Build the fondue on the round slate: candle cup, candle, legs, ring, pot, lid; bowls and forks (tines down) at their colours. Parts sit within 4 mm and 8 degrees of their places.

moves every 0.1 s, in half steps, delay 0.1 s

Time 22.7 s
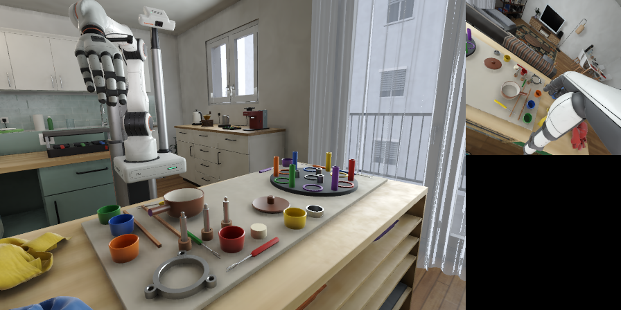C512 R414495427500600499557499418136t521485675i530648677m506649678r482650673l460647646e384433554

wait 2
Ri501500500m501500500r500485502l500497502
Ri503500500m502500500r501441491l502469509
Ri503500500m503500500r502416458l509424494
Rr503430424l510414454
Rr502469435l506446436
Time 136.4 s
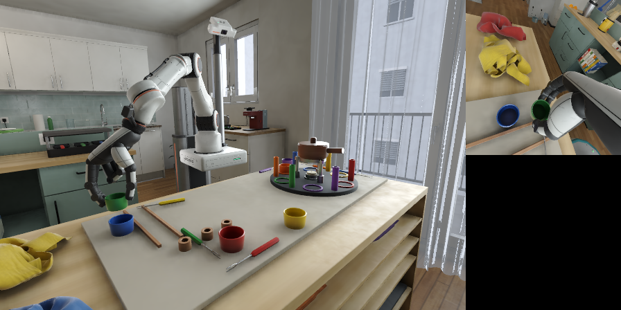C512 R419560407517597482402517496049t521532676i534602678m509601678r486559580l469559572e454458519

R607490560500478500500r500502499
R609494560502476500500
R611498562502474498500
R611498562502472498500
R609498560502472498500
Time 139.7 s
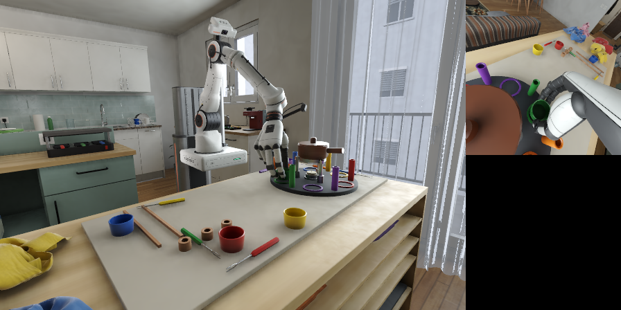C512 R547563469525597505450517415049t521532676i534602678m509601678r486561579l469560572e486438558

hold
R498500502500500502500
R498502502
R500506502498500502500
R498508502498500502500
R498510502
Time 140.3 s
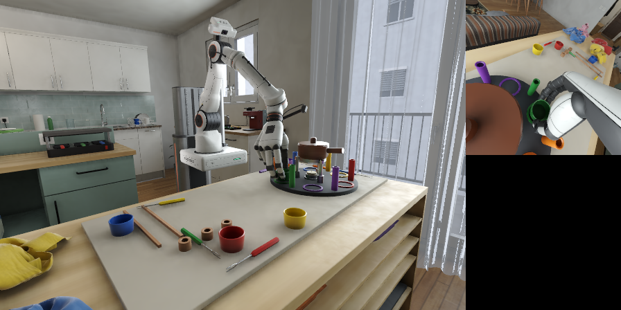C512 R547565469523597505450516415049t521532676i534602678m509601678r486561579l469560572e487438558

R498510502
R498506502
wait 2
Rt501505499i500496499m500497499
Rt500499500i500499500m500499500
Ri500501500m500501500
R500494500t500499500i500502500m500502500
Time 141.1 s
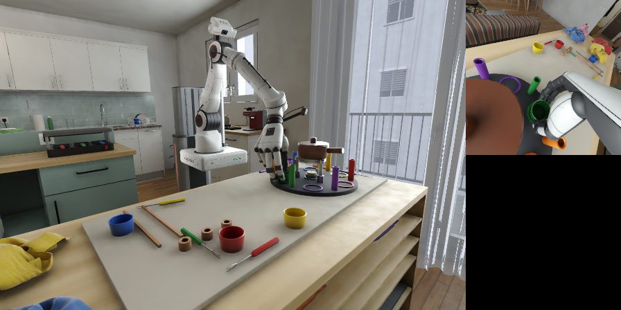C512 R547566469523597504450516415050t521530676i534602678m509601678r486561579l469560572e488438557

R500480500t500499500i500503500m500503500
R496464500t500498500i500503500m500503500
R480456497500498500500t500492500i500508500m500509500r500498505l501498505
R463458488500496502500t500488500i500511500m500512500l500498504
R437464471500492504500r500497510l501497508
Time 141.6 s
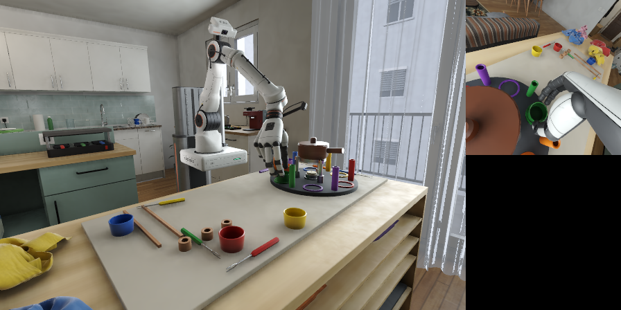C512 R546560469523597504450515415059t521527676i534607678m509607678r486561580l469559573e485437560

R418472456500490506500r500499506l500499505
R405482443498486506500r500500505l501500505
R399490435498484508500r500500503l501500502
R398498430497482510500r500500503l501500502
R402502427495482510500l500500502
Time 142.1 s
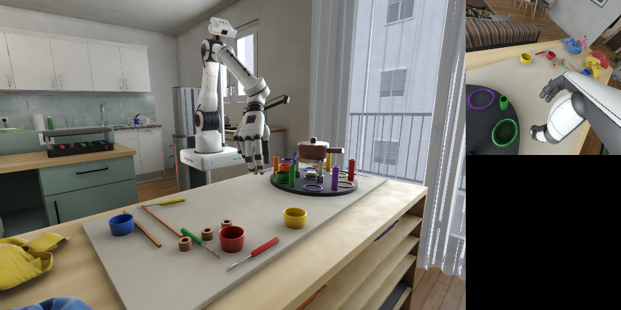C512 R523554456517598506460512409078t521517676i534616678m509616678r486558590l469557581e477435561

R402504427493480512500r500499502l500500502
R402504429493480512500
R402506429495478512500r500499501l501499501
R404506427495478512500l501499501
R404506427493478512500
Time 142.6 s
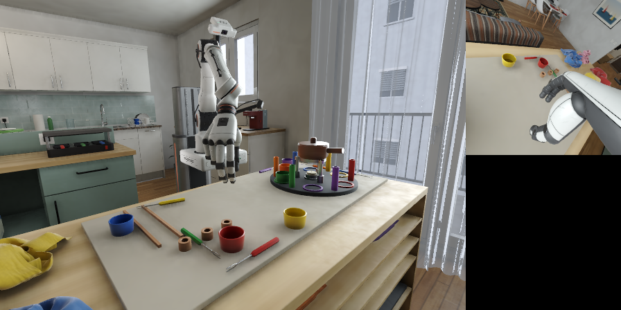C512 R496555436506600506478507403079t521517676i534616678m509616678r486557593l469556584e472437552

R402506429493478512500
R402506429493478512500
R404506427493478512500
R404506429493480512500
R402506429493480510500
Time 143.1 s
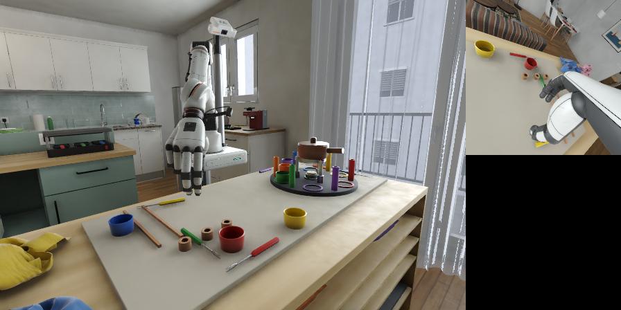C512 R469557416494600503499503400079t521517676i534616678m509616678r486557594l470555584e466443538

R400506427493480510500
R402506429493482510500
R409508433496486508500
R413508435496488508500
R431510448496490506500
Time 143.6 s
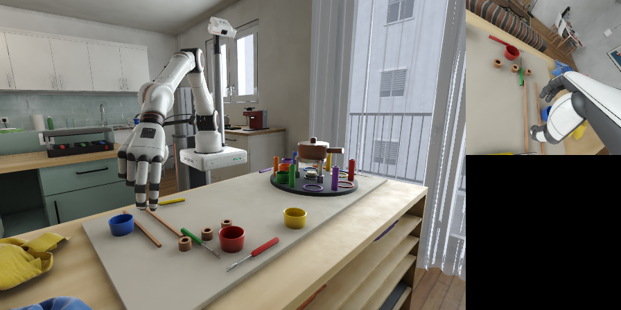C512 R442559397486599498516501401079t521517676i534616678m509616678r486557594l470555584e455454523

R448508461496494504500
R465508474496496502500
R479506483
R490504493
hold
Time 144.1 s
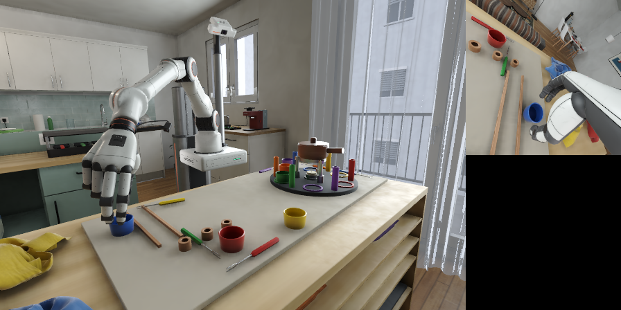C512 R428562387483598496522500402079t521517676i534616678m509616678r486557594l470555584e449463515

hold
hold
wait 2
R504498504
R504496504
hold
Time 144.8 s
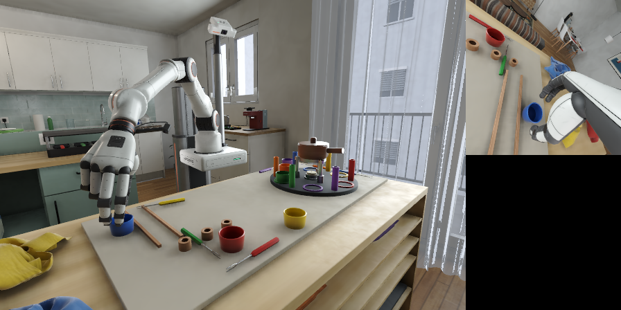C512 R428562386483598495522499402079t521517676i534616678m509616678r486557594l470555584e449463515

hold
hold
R502510504t500503500i500497500m500497500
R502524504t500509500i500492500m500492500
R504530506t500512500i500488500m500488500
